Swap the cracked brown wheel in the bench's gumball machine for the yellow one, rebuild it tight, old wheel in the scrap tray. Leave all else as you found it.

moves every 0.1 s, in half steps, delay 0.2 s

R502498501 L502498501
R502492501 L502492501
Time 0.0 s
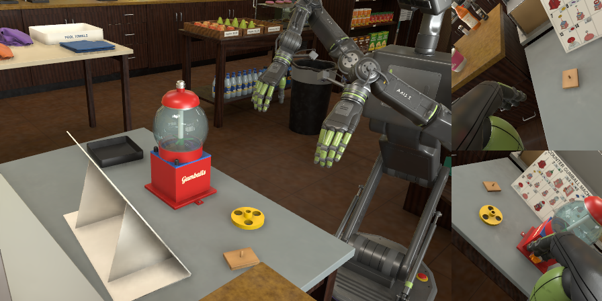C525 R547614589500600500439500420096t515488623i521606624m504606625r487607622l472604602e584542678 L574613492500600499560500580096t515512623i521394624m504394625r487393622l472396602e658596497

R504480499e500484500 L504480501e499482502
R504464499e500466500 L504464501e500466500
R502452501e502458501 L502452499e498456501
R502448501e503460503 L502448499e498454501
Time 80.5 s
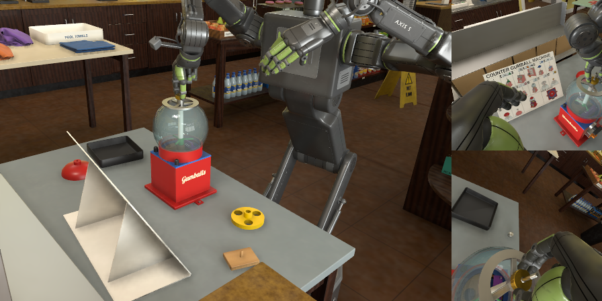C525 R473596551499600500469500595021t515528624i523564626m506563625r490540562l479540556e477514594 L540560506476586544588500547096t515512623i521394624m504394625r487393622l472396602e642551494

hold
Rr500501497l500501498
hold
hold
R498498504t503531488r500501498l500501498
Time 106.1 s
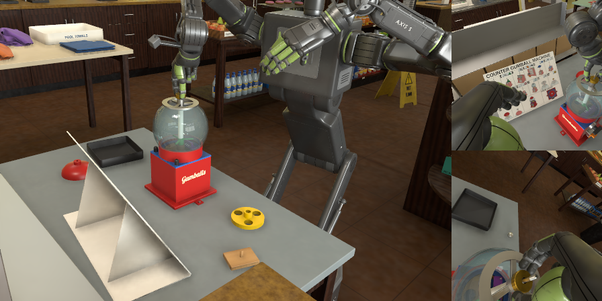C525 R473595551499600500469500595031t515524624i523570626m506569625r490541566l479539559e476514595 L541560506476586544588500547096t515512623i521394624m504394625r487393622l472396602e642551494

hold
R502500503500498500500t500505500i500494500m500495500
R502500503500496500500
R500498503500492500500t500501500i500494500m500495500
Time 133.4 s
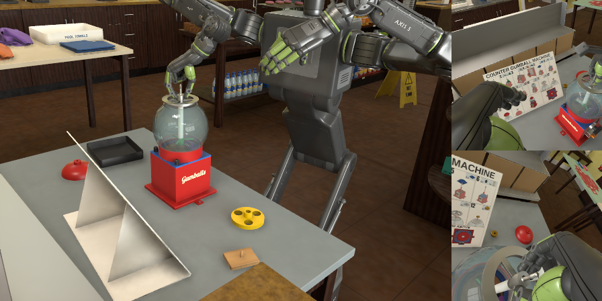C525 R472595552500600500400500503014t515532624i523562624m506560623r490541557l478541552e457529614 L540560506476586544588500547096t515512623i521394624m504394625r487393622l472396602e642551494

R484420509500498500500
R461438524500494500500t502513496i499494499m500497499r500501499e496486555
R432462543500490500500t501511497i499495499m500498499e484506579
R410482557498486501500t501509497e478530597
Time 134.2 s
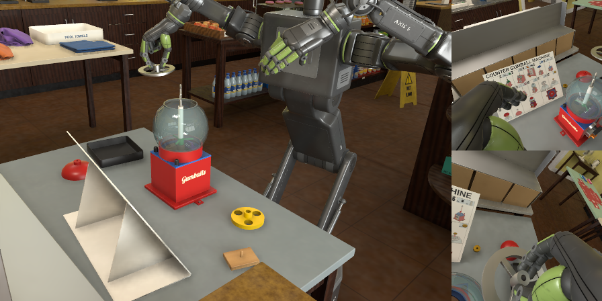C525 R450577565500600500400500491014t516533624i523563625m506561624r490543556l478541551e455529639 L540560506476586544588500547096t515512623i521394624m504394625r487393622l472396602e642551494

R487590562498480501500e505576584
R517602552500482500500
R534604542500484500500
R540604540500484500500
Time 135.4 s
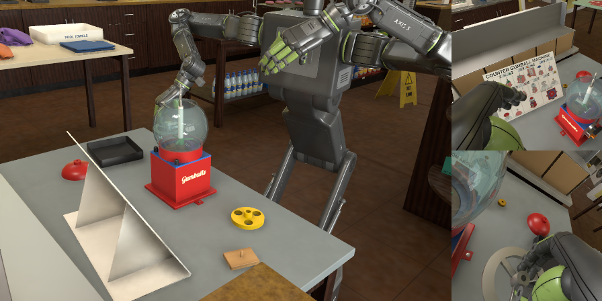C525 R455638595500600500410499456013t515533624i523562625m506560624r490543556l478541551e461563678 L540560506476587544588500547096t515512623i521394624m504394625r487393622l472396602e642551494

R528596534500488500500
R517584522500492500500e482526459
R508570511e497546482
R505556506500498500500e500542487
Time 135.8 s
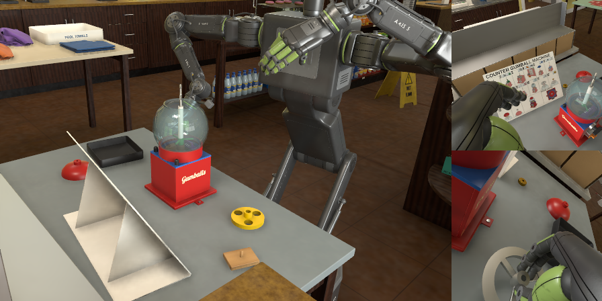C525 R462664604499600500416499446013t515533624i523562625m506560624r490543556l478541551e458566672 L540560506476587544588500547096t515512623i521394624m504394625r487393622l472396602e642552494

R503548508
R502532503
R501516502
R502508503i499492498m500496499
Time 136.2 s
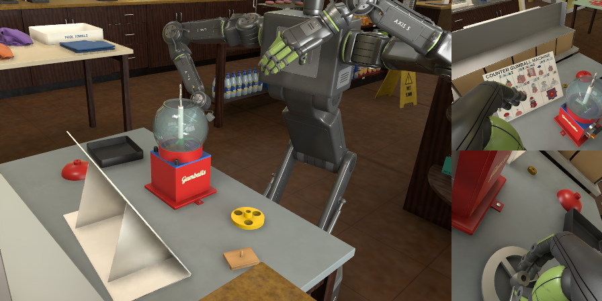C525 R463675604500600499416499445013t515533624i523562625m506559623r490543556l478541551e456574668 L540560506477587544588500547096t515512623i521394624m504394625r487393622l472396602e642551494

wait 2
R502504503t501512497i499494498m500496499
R502500503t500504499i500498499m500499499
Rt500499500i500501500m500501500
Rt500497500i500503500m500503500
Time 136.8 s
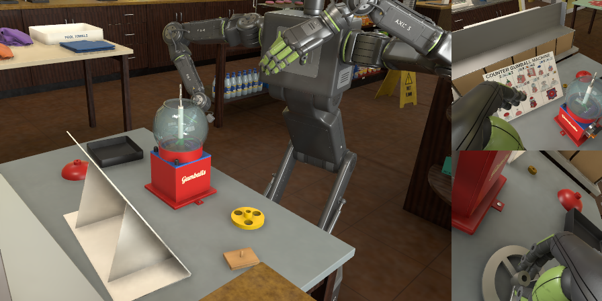C525 R463676604500600499416499445013t515533624i524562625m506559624r490543556l478541551e456575667 L540560506476587544588500547096t515512623i521394624m504394625r487393622l472396602e642551494

Rt500495500i500505500m500505500
Rt500489500i500510500m500511501r500500503l500500503
Rt500488500i500507500r500499504l500499503
Rt500488500m501507501r500498507l501498506
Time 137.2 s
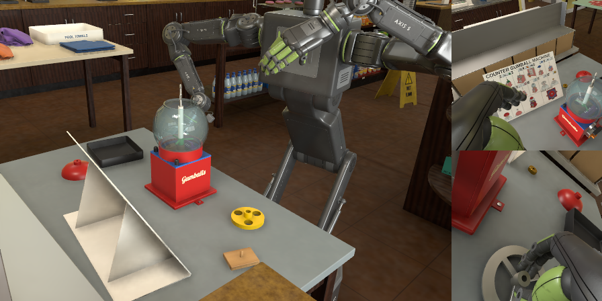C525 R463676604500600499416499445018t515531624i524565625m506562624r490543556l478541551e456575667 L540560506476587544588500547096t515512623i521394624m504394625r487393622l472396602e642551494

R501498502t500491501r500499504l500499504
Rr499501504l500500503 Lr500502500
Rr500500502l500500502 Li501500500m501500500r500520501l501508504
Rt500500501r500500502 Li502500500m502500500r501552487l503537506
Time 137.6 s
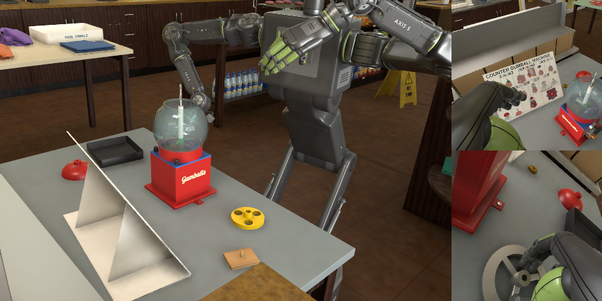C525 R463676604500600500416500445039t515518624i524572625m506572625r490541562l479540556e456575667 L540560506476587544588500547096t515512623i521394624m504394625r487393622l472396602e642551494

Rt501501500 Lr502563458l507561486
Rt501502500r500499501l501500501 Li502500500r502543447l507555457
Rt501503500r500499501 Lr502515460l504527453
Rt500504500 Lr501502486l501504471
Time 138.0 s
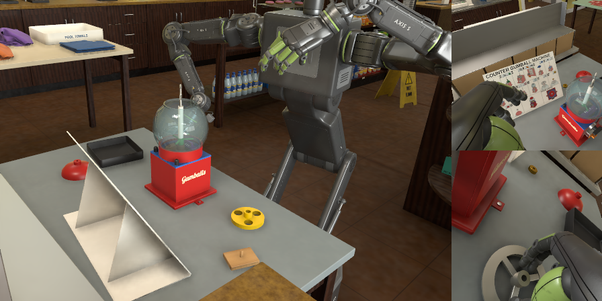C525 R463676604500600500416500445041t515516625i524572625m506572625r490541564l478540558e456574667 L540560506476587544588500547096t515512623i523395624m506394625r488445608l474434608e642551494

Rt500504500r500500501l500499501 Lr500500498l500499493
R500494500t500496500i500508501m500508501r500500501 L500500503t500495501i500507501m500506500r500500497l500500497
R502468499t500484499i500517500m500517500 L492514509500496500500t500488501i500515501m500512500l500500498
R500436493497498500500i500516500m500516500 L479532516500492500500t500488501i500514501m500512500
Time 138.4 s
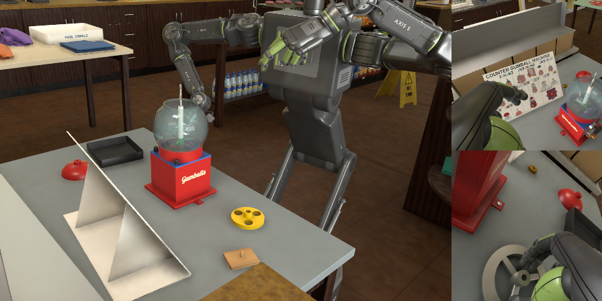C525 R463675604500600500416500445039t515519625i524572625m506572625r490540565l479539559e456574667 L540560506476587544588500547096t515512623i524395624m506394625r490461570l479461562e642551494

R487418470490494493500t500490500 L465556526500488500500t500489500i500504500m500511500
R476412448482490483500 L452576536500484500500t500495500i500503500m500505500
R468410434477486480500 L444586539500480500500t500495501r500500499
R465408426474484479500 L441590542500478500500t501479499i499512500m500509499r500500497l500500498
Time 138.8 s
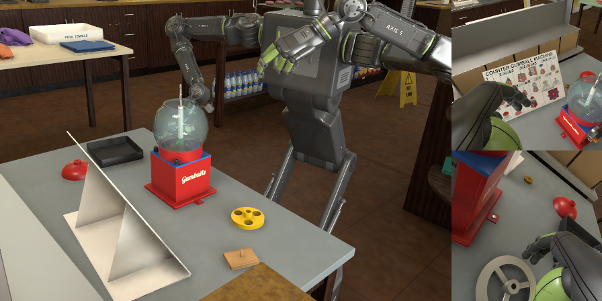C525 R462664601502600497417500444070t515504624i524588625m507589625r490540566l479539560e459568674 L535567509474587543585500552076t515499624i524409626m506407625r490460567l479461560e640553493

R462408423473482480500 L441592542500478500500t500492500i500502500m500504500r500500499l500500499
R462408423473484480500 L441592542501478502500t501482498i499507500m500510499r500499498l500499498
R462412426474484479500 L441592542501478502500t499512500i500495500m501496501r500500501l500500501e414542492
R466416431476486481500 L441592542498478501500e406546498
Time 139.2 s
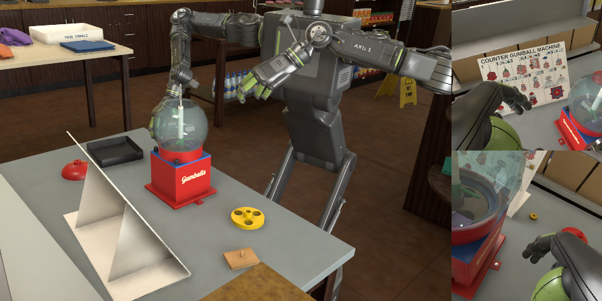C525 R455644586519596481425502434071t515504625i524589625m507589625r490540566l479539560e463563680 L522587518468587539577499564054t516484624i523416626m506415625r490460565l479461558e628558490

R474434449482490486500 L440590540498478501500t499514500
R486458468488492491500 L441588542500478500500m500498500
R495478484494496495500 L448580537500480500500
L454574532498482501500
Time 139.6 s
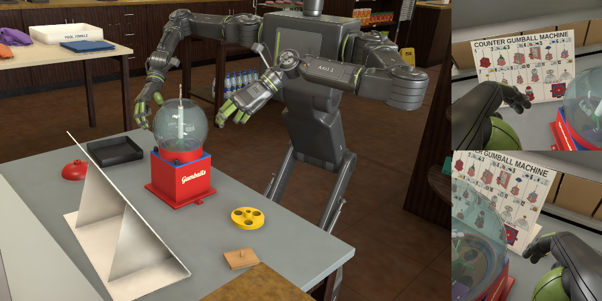C525 R449628572534589470432500426071t515504625i524589625m507589625r490540566l479539560e461563677 L509605526463586534567499574066t515493625i523412626m507412626r490460566l478461559e608569489

L468552524500488503500
L484530515501492502500
L495510504500496500500e486506508
L500502500e492496503
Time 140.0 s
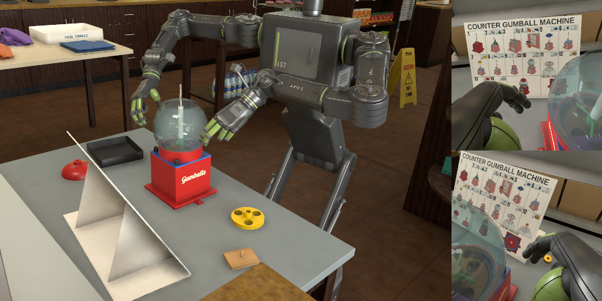C525 R447624569538587467435500424071t515504625i524589625m507589625r490540566l479539560e460563676 L497623534458586529556500583069t515495624i523411626m507411626r490460566l478461559e593582495

Le496494501
hold
hold
hold
